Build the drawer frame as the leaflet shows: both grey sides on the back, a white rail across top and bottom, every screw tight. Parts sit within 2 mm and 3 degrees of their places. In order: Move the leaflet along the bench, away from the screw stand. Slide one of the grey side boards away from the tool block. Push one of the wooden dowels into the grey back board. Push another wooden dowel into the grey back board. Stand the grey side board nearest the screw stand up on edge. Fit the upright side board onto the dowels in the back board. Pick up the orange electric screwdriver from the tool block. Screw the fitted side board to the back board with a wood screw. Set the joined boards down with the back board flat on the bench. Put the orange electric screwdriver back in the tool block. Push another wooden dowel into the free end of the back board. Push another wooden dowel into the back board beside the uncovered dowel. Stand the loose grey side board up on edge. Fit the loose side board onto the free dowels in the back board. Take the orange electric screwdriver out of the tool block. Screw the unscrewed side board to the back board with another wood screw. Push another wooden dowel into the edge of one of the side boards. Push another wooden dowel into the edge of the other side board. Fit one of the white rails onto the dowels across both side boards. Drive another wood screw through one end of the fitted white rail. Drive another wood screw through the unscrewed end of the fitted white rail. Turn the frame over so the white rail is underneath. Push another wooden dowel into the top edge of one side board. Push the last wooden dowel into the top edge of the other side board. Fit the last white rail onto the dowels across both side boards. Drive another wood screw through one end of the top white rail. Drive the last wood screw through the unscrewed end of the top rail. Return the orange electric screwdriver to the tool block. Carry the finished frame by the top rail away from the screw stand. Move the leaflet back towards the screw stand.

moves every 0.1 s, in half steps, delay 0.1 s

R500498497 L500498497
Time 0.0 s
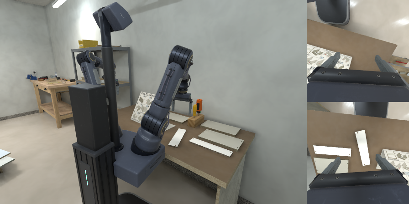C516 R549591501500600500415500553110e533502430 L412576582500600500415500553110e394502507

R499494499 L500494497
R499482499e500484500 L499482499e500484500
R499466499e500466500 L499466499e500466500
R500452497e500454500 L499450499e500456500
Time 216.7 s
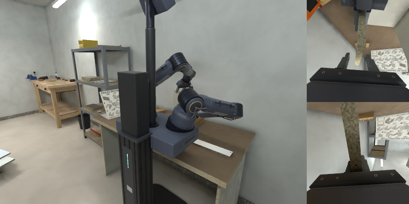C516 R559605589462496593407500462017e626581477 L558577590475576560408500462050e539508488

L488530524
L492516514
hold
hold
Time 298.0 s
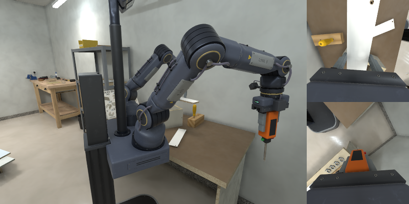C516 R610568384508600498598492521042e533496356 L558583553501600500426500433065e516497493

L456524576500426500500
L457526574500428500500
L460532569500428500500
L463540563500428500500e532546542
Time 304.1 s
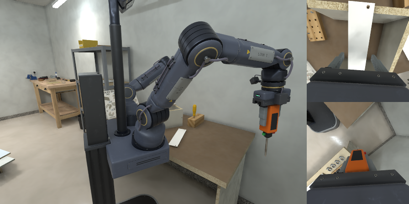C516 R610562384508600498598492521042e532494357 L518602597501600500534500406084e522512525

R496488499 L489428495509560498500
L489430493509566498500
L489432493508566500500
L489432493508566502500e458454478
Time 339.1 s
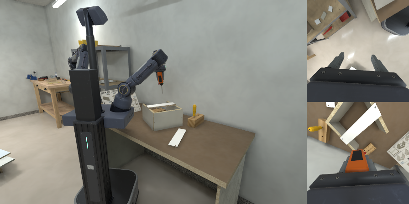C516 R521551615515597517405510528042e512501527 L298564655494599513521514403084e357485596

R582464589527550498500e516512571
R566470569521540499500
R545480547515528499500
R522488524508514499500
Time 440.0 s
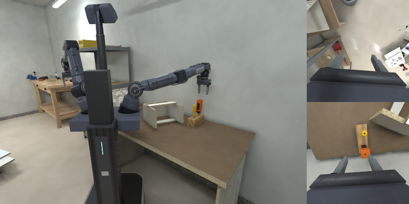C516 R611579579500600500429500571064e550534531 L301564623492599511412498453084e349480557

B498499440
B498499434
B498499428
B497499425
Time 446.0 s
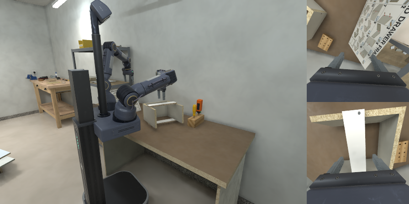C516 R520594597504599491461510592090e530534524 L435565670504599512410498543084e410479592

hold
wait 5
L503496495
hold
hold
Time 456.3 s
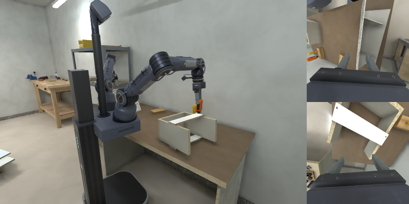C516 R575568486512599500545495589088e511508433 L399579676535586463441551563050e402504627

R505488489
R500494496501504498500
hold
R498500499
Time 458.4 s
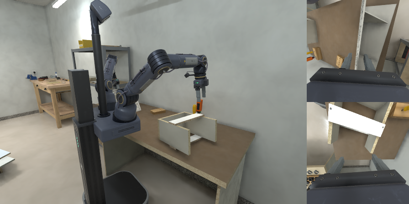C516 R577565484514599501556492582088e509506433 L403592673535587464439550562036e404505627

hold
L498498499500500500464
hold
hold
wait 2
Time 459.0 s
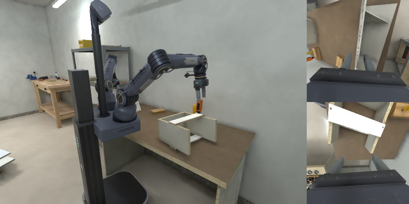C516 R577565484514599501556492582088e509506433 L404593672535587464439550562035e404505627

hold
hold
hold
hold
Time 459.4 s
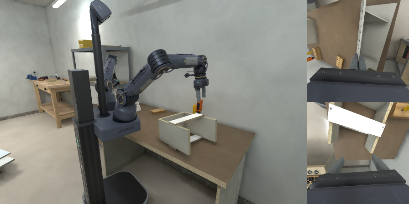C516 R577565484514599501556492582088e509506433 L404593672535587464440550562002e404505627

hold
L498472499
L501442498
L512424488500504500500
L528424478501512498500
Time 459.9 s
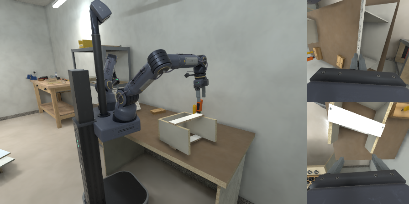C516 R577565484514599501556492582088e509506433 L404588672534587464439550562002e404503625

L557444458501526498500e521462459
L582466441498538499500
L596484430498544499500
L596490430499544497500
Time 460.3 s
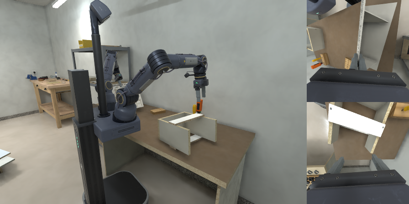C516 R577565484514599501556492582088e509507433 L415576664527587459451549572002e408495617

L597492428499544497500
L597492428498544499500
L595492432498542499500
L598494431497544497500e542494480
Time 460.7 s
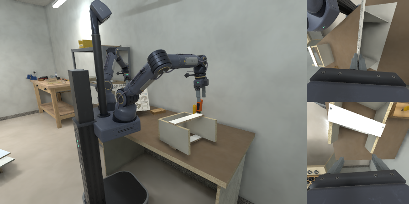C516 R577565484514599501556492582088e509506433 L436575650512587453476549584002e413489609

L594496431497544497500
L591500427498542499500
L592502425498542499500
L592506425498540499500
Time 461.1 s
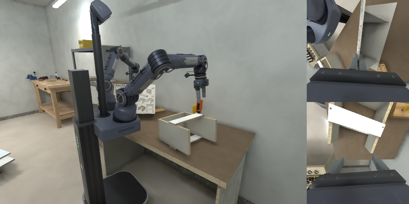C516 R577565484514599501556492582088e509506433 L456575635497587451505549587002e422488605

L589506426498540499500
L587508426498540499500
L590508425498542499500e572522474
L589508426498540499500
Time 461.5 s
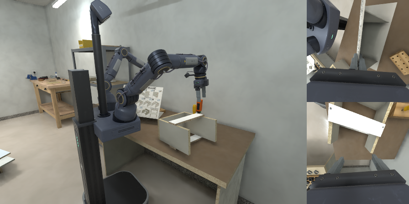C516 R577565484514599501556492582088e509506433 L476577620482587454531550581002e434491601

L589506426498540499500
L586510427498540499500
L571524442498532499500
L553540456498524499500
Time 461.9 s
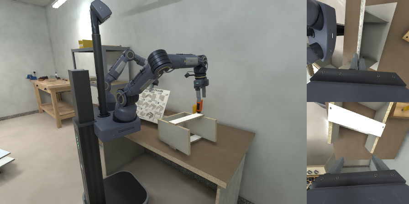C516 R577565484514599501556492582088e509506433 L496579604468587461554550568002e449497595

L526554477498514499500
L506556492
L497546501
L497526503
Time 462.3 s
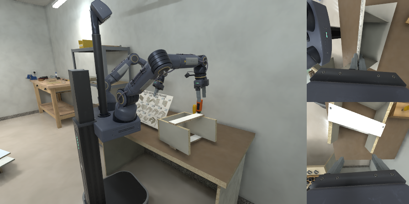C516 R577565484514599501556492582088e509506433 L503590598465587465562550561002e458504593

L496512500
L496502500502500501500
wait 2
L497498501500500500500
hold
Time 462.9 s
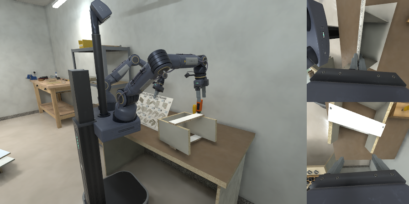C516 R577565484514599501556492582088e509506433 L504593598465587464562550561002e459506594

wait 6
L497498501500500500540
L497498501500500500540
L497498501500500500540
L497498501500500500540
L496500500500500500532
hold
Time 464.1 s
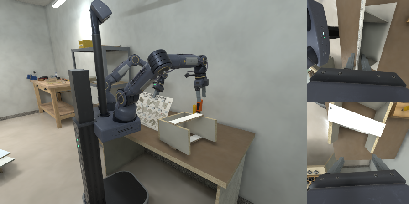C516 R577565484514599501556492582088e509506433 L504593599465587464562550561027e459506594

hold
L498498499
L499494502
L504482506502500501500
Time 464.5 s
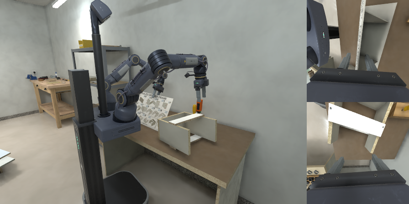C516 R577565484514599501556492582088e509506433 L504593598465587464562550561044e459506594

L509468513
L518454519
L519448522
L516454518
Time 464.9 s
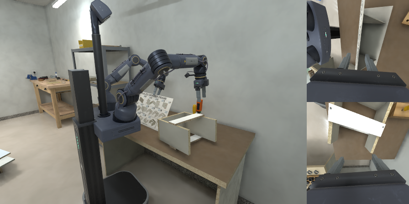C516 R577565484514599501556492582088e509506433 L507586601464587465562550561044e459506594

L509466513
L504482506
hold
hold
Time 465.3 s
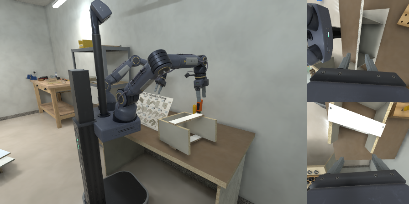C516 R577565484514599501556492582088e509506433 L509580604464587465561550561044e460508595

hold
hold
hold
L497500503
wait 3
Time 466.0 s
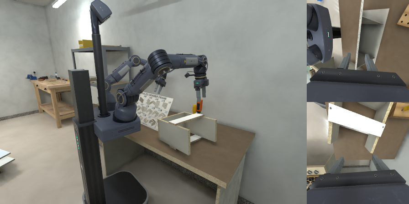C516 R577565484514599501556492582088e509506433 L509580604464587465561550561044e460508595

hold
hold
hold
hold
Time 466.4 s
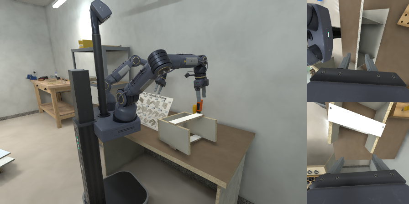C516 R577565484514599501556492582088e509506433 L509580604464587465561550561044e460508595

hold
hold
hold
hold
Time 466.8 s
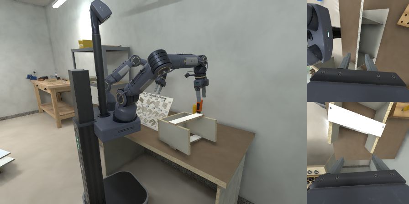C516 R577565484514599501556492582088e509506433 L509580604464587465561550561044e460508595

done
